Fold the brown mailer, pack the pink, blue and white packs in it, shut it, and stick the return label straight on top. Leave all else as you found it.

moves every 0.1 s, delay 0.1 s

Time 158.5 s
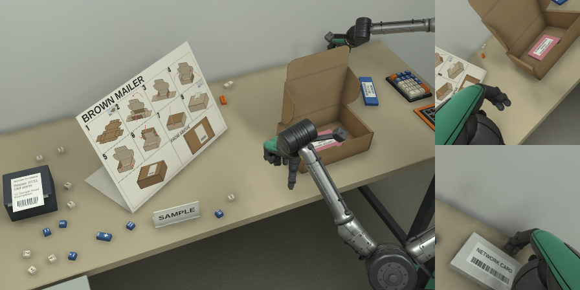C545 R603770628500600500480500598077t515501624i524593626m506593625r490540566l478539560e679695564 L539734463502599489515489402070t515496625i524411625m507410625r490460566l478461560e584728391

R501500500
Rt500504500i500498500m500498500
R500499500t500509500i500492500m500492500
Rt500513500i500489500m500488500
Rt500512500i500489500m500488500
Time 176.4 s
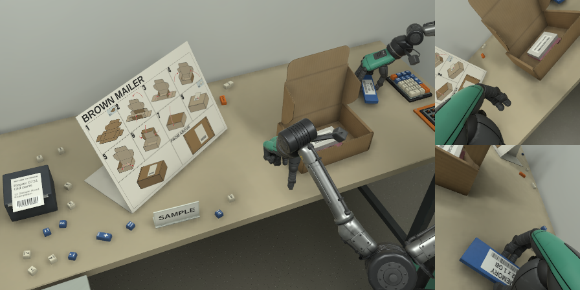C545 R623764590500600500400500503037t515520624i524572626m506572625r490540561l479539556e723685569 L539734463502599489515489402070t515496625i524411625m507410625r490460566l478461560e584728391

R500446499
R500448500r500501497l500500498e507487498
R500465500
R500485500
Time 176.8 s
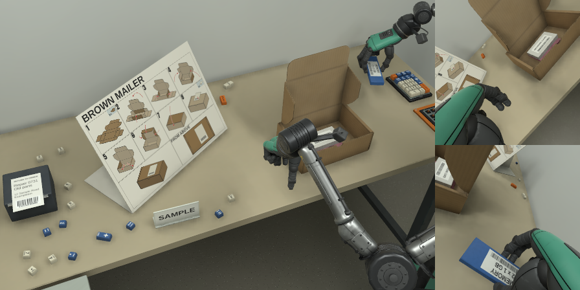C545 R623743590500600500400500503036t515520624i524572626m506572625r490541558l479540553e727681568 L539734463502599489515489402070t515496625i524411625m507410625r490460566l478461560e584728391

Rt501520496r499501498l500501499
hold
R500498498500501500500
R499489487500507500500t501521495r500502499l500501499
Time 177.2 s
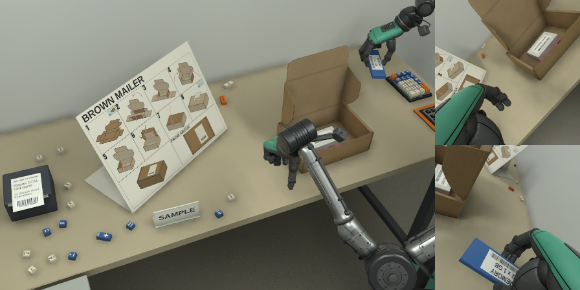C545 R623742590500600500400500503037t515520624i524571626m506571625r490542556l478541552e727681568 L539734463502599489515489402070t515496625i524411625m507410625r490460566l478461560e584728391

R497478474500514500500
R496474461500518500500
R496476452500518500500
R496480447499517500500
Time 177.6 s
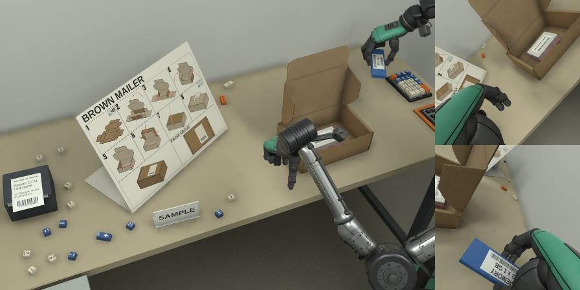C545 R622734578500600500403500523037t515520624i524571626m506571625r490543556l478542551e730678567 L539734463502599489515489402070t515496625i524411625m507410625r490460566l478461560e584728391

R496483445499515499500
R495487444499515499500e481484503
R494489444500514500500
R492492444500514500500
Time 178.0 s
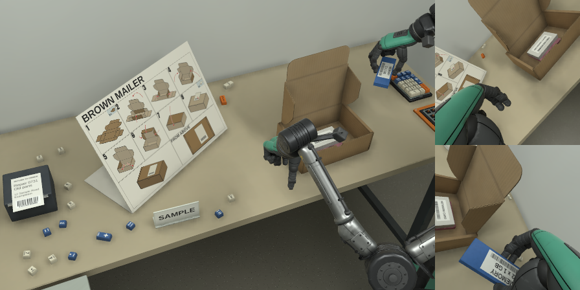C545 R620727555500600500410500544037t515520624i524571626m506571625r490543556l478542551e723673568 L539734463502599489515489402070t515496625i524411625m507410625r490460566l478461560e584728391

R491494444499514499500
R488497444499514499500e443477498
R484500445499515500500e434475491
R478504448499516500500e426479483
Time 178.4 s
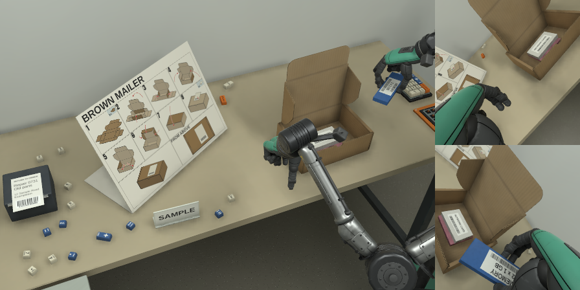C545 R616725532500600500421500561037t515520624i524571626m506571625r490543556l478542551e701664567 L539734463502599489515489402070t515496625i524411625m507410625r490460566l478461560e584728391

R473509452499516499500e424486476
R466515460500517499500
R459519470500517500500
R454523484500516501500
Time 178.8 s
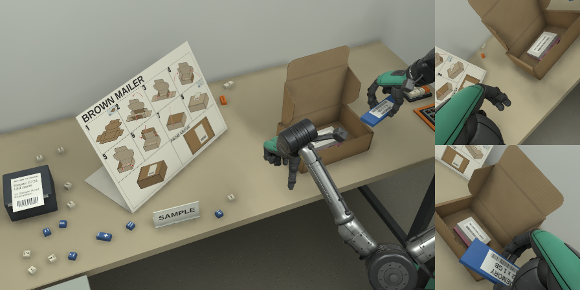C545 R604729513501600500438500578037t515520624i524571626m506571625r490543556l478542551e670662555 L539734463502599489515489402070t515496625i524411625m507410625r490460566l478461560e584728391

R453526497499515501500
R453527508499513500500e466520477
R455526515500511501500e473518479
R470517513500507501500
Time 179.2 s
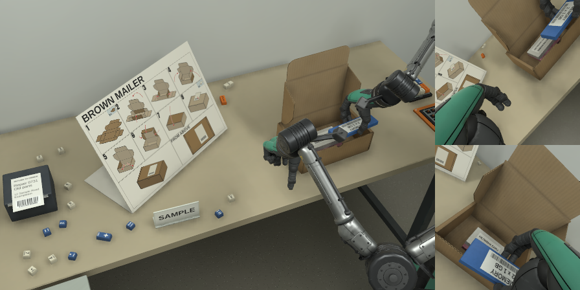C545 R587739512501600499453501588037t515520624i524571626m506571625r490543556l478542551e658668547 L539734463502599489515489402070t515496625i524411625m507410625r490460566l478461560e584728391

R488506506
hold
hold
hold
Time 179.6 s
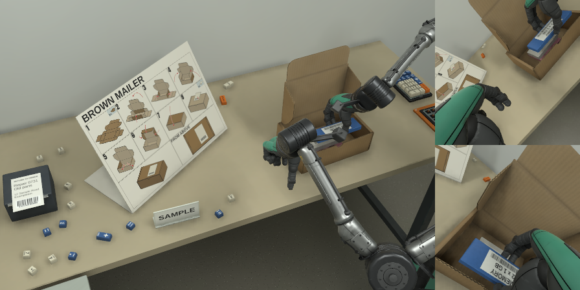C545 R579744514500600499459501591037t515520624i524571626m506571625r490543556l478542551e653671544 L539734463502599489515489402070t515496625i524411625m507410625r490460566l478461560e584728391

hold
R493503517
R487509532
R487520532
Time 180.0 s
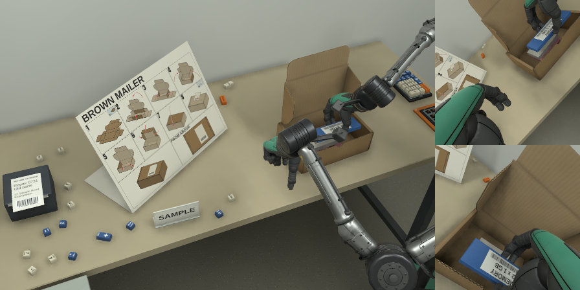C545 R577744519500600500459501591037t515520624i524571626m506571625r490543556l478542551e654673545 L539734463502599489515489402070t515496625i524411625m507410625r490460566l478461560e584728391

R492530521
R496534509e495516498
R499531502e494513496
R500518500
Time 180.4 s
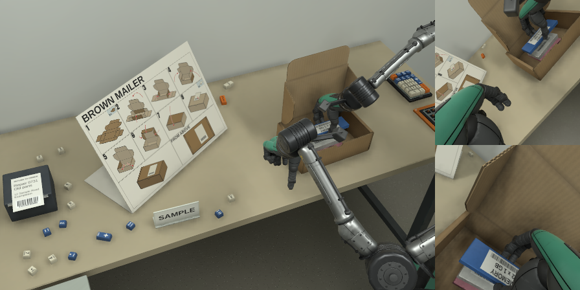C545 R574757526501600499459501591037t515520624i524571626m506571625r490543556l478542551e653679545 L539734463502599489515489402070t515496625i524411625m507410625r490460566l478461560e584728391

R500506500
hold
hold
hold
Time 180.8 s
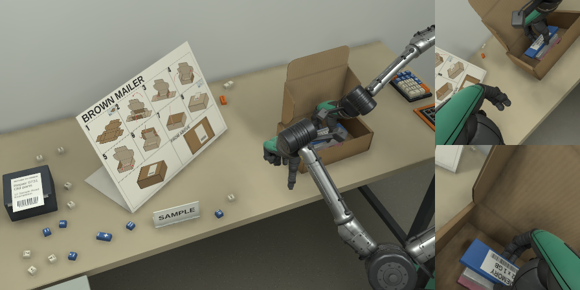C545 R574760526500600499459501591037t515520624i524571626m506571625r490543556l478542551e653680545 L539734463502599489515489402070t515496625i524411625m507410625r490460566l478461560e584728391

R500502499
R501504500
R501505500
R501506500
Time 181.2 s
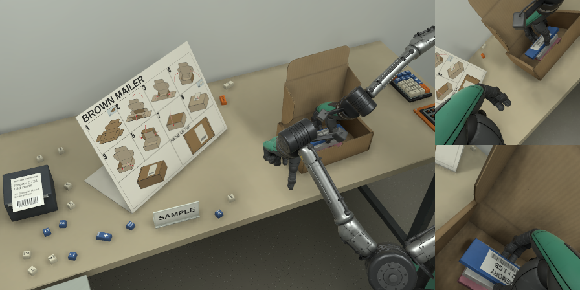C545 R574761526500600500459500591036t515519624i524571626m506571625r490543556l478542551e653680545 L539734463502599489515489402070t515496625i524411625m507410625r490460566l478461560e584728391

R500499500
hold
hold
hold
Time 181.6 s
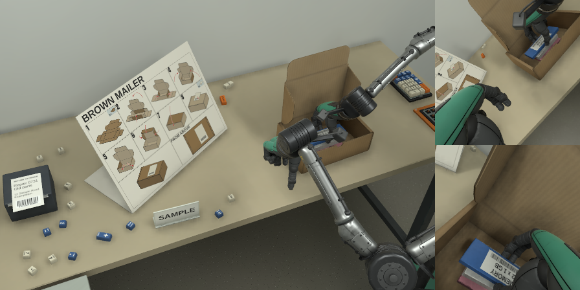C545 R574761526500600499459501591037t515519624i524571626m506571625r490543556l478542551e653681545 L539734463502599489515489402070t515496625i524411625m507410625r490460566l478461560e584728391

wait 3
Rt502516497i499492498m500492498
Rt500505499i500497499m500497499
Rt500499500i500501500m500501500
Rt500499500i500501500
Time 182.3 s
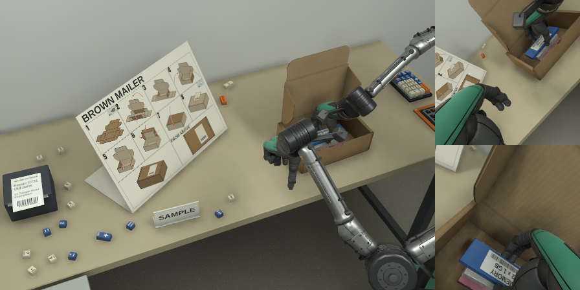C545 R574761526500600499459501591039t515518624i524572625m507572625r490543556l478542551e653681545 L539734463502599489515489402070t515496625i524411625m507410625r490460566l478461560e584728391

Rt500499500i500502500m500502500
Rt500498500i500503500m500503500
Rt500495500i500507500m500506500r500499501l500499501
Rt500496500m500506500r500499502l500500503
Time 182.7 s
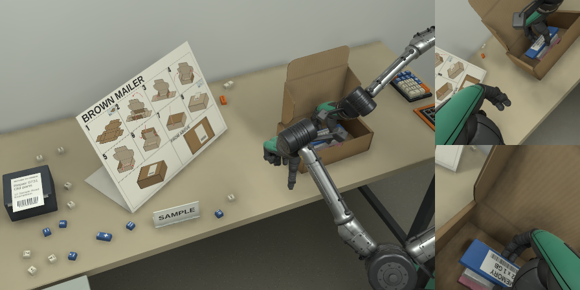C545 R574761526500600499459501591046t515515625i524576625m507576625r490543556l478541551e653681545 L539734463502599489515489402070t515496625i524411625m507410625r490460566l478461560e584728391

Rt500498500r500498506l500499503
Rr500499504l501498506
R501497500t500501500r500499507
R501487500r500499505l500500503
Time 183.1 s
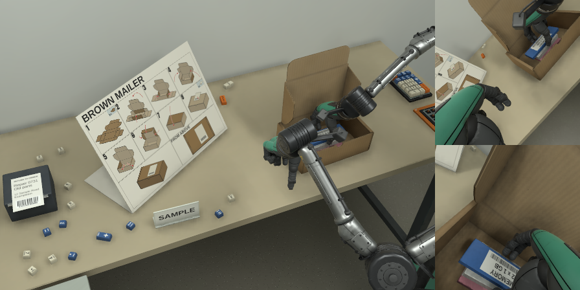C545 R574761526500600499459501591052t515513624i524580625m507580625r490541561l478539556e653681545 L539734463502599489515489402070t515496625i524411625m507410625r490460566l478461560e584728391

R500475500r500499503l500500502
R501467499r500500501
R501463498r500500501e504481501
R502459496e505477500
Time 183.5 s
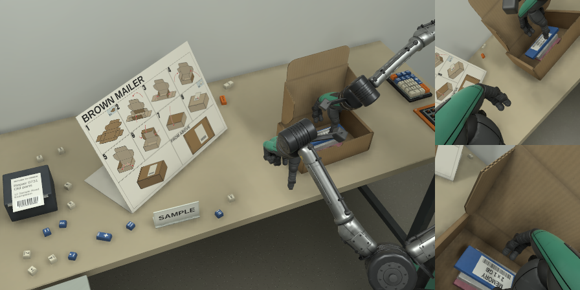C545 R574748526500600499459501591051t515514624i524580625m507580625r490540566l478539559e655675546 L539734463502599489515489402070t515496625i524411625m507410625r490460566l478461560e584728391

R503457494
R503471495
hold
hold
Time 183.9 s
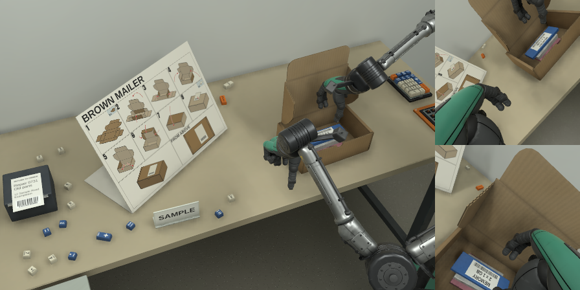C545 R575736524500600499459501591051t515514624i524580625m507580625r490540566l478539559e656669546 L539734463502599489515489402070t515496625i524411625m507410625r490460566l478461560e584728391

hold
hold
R521489488t500503500i500497500m500497500 L507491514503499500500i500503500m500503500
R542479478501499501500t500504500i500498500m500498500l501500500e517482511 L514482528506498501500t500494499i500508500m500508500
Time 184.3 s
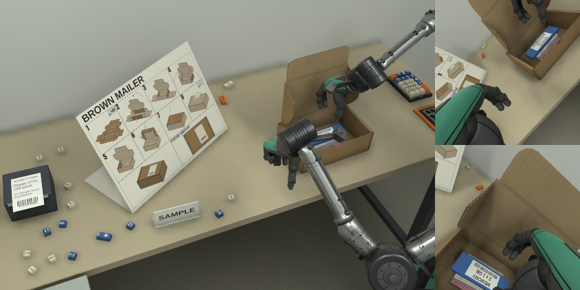C545 R578735523500600499459501591050t515514625i524579625m507579625r490540566l478539559e658668547 L540733465503600491515490402070t515496625i524412625m507411625r490460566l478461560e583728392

R553476477501498501500t501510499i499495500m500495499r500500498l501500499e524479513 L521475539508497501500t500490499i500512500m500512500
R553481482501497501500t500502500i500499500m500499500r499500500l501500500e525484514 L523472543508496501500t500490500i500512500m500512500
R549487490501496501500t500499500r500500501e528487516 L523469547509497501500t500488500i500512500m500512500
R543494499501494501500r500500501l500500501 L523468548509497501500t500489500i500505500m500510500
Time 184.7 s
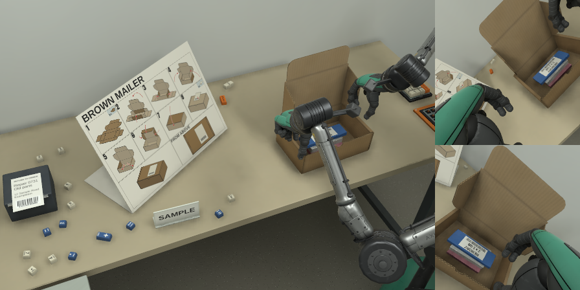C545 R599727515497600501455498589042t515519624i524576625m507576625r490540566l479539559e668661553 L548722483501600502520502402043t515484624i524427625m507426625r490460566l478461560e581728403

R536499507501492502500 L523467548509497501500t500490500i500505500m500505500
R532506514502490502500t500499500 L524468548509496501500t500499500
R526510522502488503500 L524467548509496501500t501485496i499512497m499509497r500500498l501500498
R521514527502486504500 L524467548509497501500t500497500i500502500m500501500r499500500l501500500
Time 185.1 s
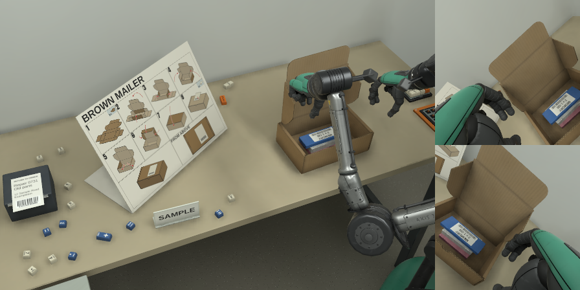C545 R612729521493600503443494582044t515517624i524577625m507577625r490540566l479539560e683661562 L558708503499599515525514404025t515474624i523434625m506433624r490460566l479461559e579724418

R516518533503484506500e555516519 L524468548509497501500t501488498i500505499m500505499r500500499l500500499
R512521538504481507500e563521516 L524469548510496502500t499505502i501496502m500497502r500500501l500500501
R507524544505477508500e571528512 L524470549511496502500i500497501
R502526548505474510500e575538504 L524473548511496501500m500497501
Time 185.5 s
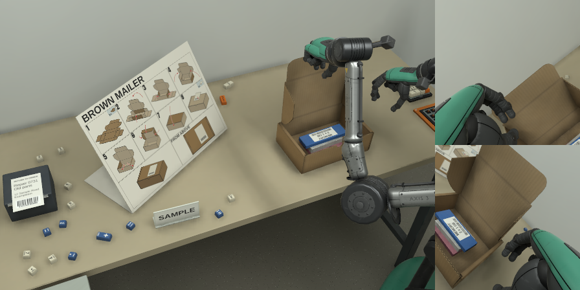C545 R616737536483598504424484563044t515517624i524577625m507577625r490540566l479539560e709670569 L567695524496596528529528408022t515471624i524434626m506434625r490460566l479461559e579719434

R497526550506471511500 L522478544511496501500
R493526550506469512500 L519486538510496502500e504492517
R488522547507468513500 L515493531510496502500e502495508
R485520543507468513500 L511499524510496501500e501499502
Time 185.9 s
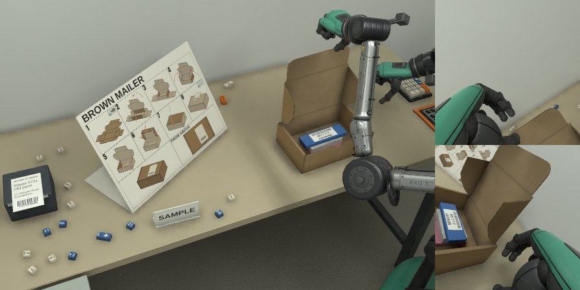C545 R613748556466594501409467524044t515517624i524577625m507577625r490540566l479539560e729681568 L575687541492591540533541415026t515474625i523433626m506433625r490460566l479461560e581715443

R483516539506468512500 L509505519509497501500e500503497
R483511533506470511500 L507508515508497501500e501506496
R489505521504481508500 L504507508
R496502508
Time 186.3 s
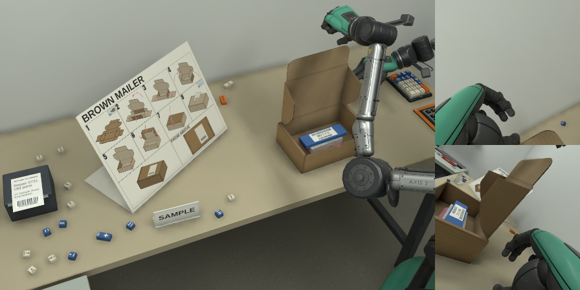C545 R606754568455589493413454485044t515517624i524577625m507577625r490540566l479539560e721680570 L578690548489587549536549421026t515474625i523433626m506433625r490460566l479461560e582717442

hold
hold
hold
hold
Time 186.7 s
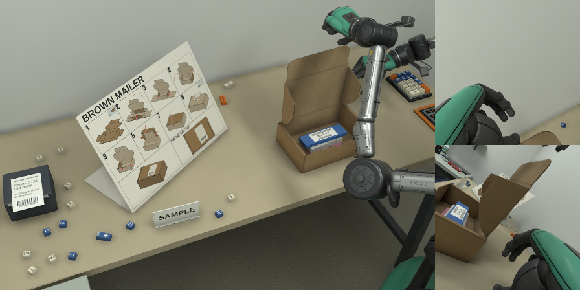C545 R606753569454588492413453484044t515517624i524577625m507577625r490540566l479539560e721681570 L578690548489586549536550421026t515474625i523433626m506433625r490460566l479461560e582717442

L499500501
R500500500
hold
hold
R481507491499495503500 L499506501
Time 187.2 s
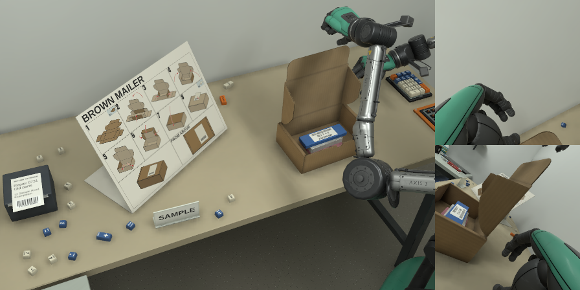C545 R606753569454588492413453484044t515517624i524577625m507577625r490540566l479539560e721681570 L578690548489586549536550421026t515474625i523433626m506433625r490460566l479461560e582717442

R462515483498491507500 L499513502
R452519479498489508500 L498518503
R455517481498490508500 L498518503
R470510484499492506500 L499521501
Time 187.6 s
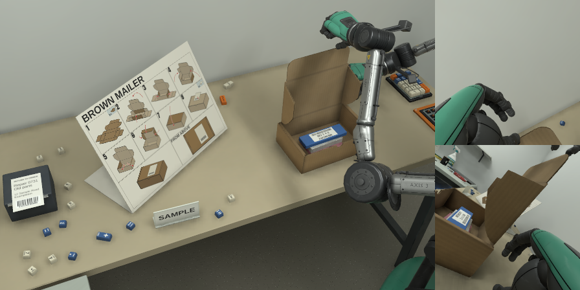C545 R591759562448584484420446475044t515517624i524577625m507577625r490540566l479539560e704691571 L578695549489586549536549421026t515474625i523433626m506433625r490460566l479461560e583720441

R488504489 L501524499
R497500492500498501500 L502526498
R499500493500498500500 L501524498t500496500i500504500m500503500
R498500496 L500516499501500501500t500493500i500506500m500505500
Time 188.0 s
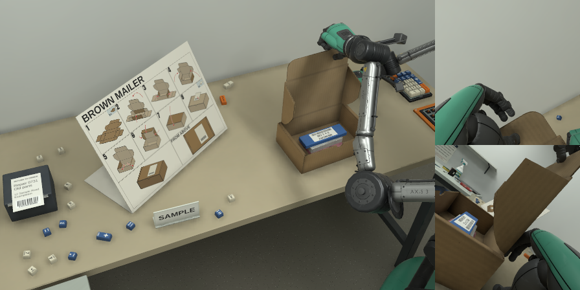C545 R586761557446582480423443471044t515517624i524577625m507577625r490540566l479539560e700693570 L578705549489586549536550421025t515474625i523433626m506433625r490460566l479461560e585726437

L500506499502499501500i500506500m500505500
L500501500502499501500t500499500i500506500m500505500
Ri500499500 L500500500502500501500i500506500m500505500
L500500499502500501500i500506500m500505500
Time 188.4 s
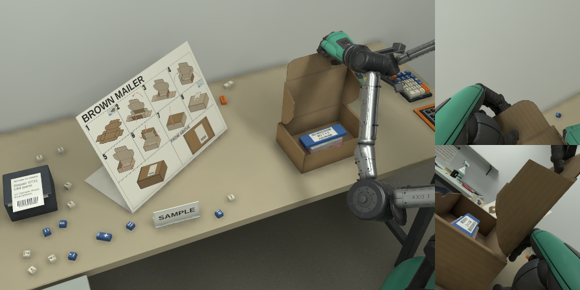C545 R585761557447582480423443470044t515517624i524577625m507577625r490540566l479539560e700693570 L578708549488585551536552422013t515469625i524441626m506440626r490460566l479461560e585728435

L500500499502500501500i500507500m500506500
L500500499502500501500i500502500m500506500
L500501500502500501500i500501499m500506500
Lt502479494i497512496m500507496r500500499l500500499
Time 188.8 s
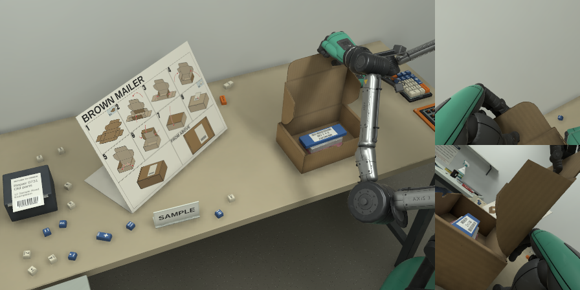C545 R585761557447582480423443470044t515517624i524576625m507577625r490540566l479539560e700693570 L578708549486583554535555424010t515471625i524445627m506447626r490460566l479461560e586729434

L500501500t504464484i495519492m499512491r500500497l501500497
Lt506454474i493525487m498516487
Li493520490m498514490r500500497l501499497
Ri500501500 Lt506456475i492516492m497516490r500500497
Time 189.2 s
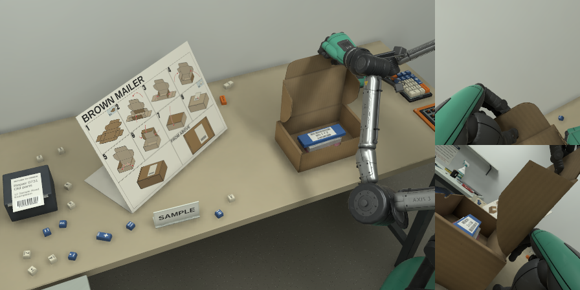C545 R585761557447582480423443470044t515517624i524576625m507577625r490540566l479539560e700693570 L578708549486583554535555424000t515465624i525453624m507452623r490460563l479461557e586729434

Li494518491m498517489l500500498
L500500498504500501500i494519490r500500497l500500498
L502501493509500504500
L504501489512500506500r500499497l500499498
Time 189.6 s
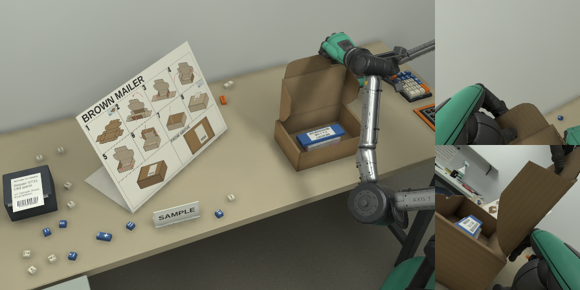C545 R585761557447582479423443470044t515517624i524577625m507577625r490540566l479539560e699693570 L578708548486582556534557425000t514465624i523452625m506452623r490460559l479460554e587731431

L505502488513500506500
L504503490514500506500
L503504493514500506500i494518491r499499499l500499499
L503504495514500507500
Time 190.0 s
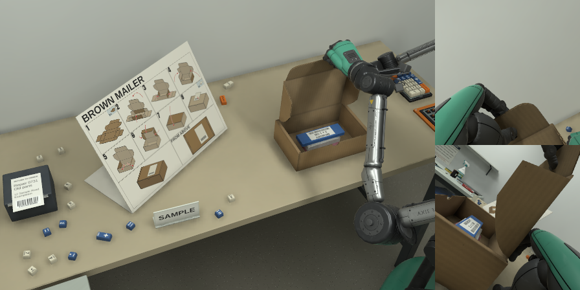C545 R585761557447582480423443470044t515517624i524577625m507577625r490540566l479539560e700693570 L580709544480570569529572437000t514464624i524452625m506451623r490459557l479459552e591739423

Ri500500499 L502505496515500507500
L502505495515500507500i494518490r500499499l500499499
L503506495515500507500
L503507495514500507500
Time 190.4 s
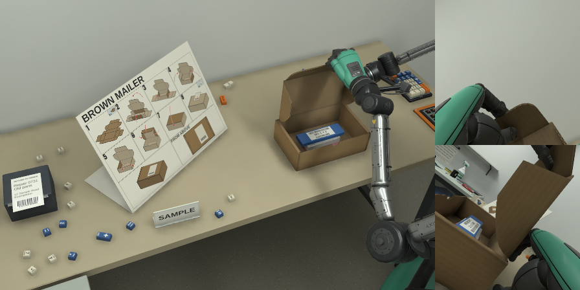C545 R585761557447582480423443470044t515517624i523576625m507577625r490540566l479539560e700693570 L580709542474553581522585452000t515464624i523452625m506451623r490458556l478458551e600747416

Ri500500501 L504508495514500506500
L504509494514500506500
L504511494513500506500
L504512494513500506500
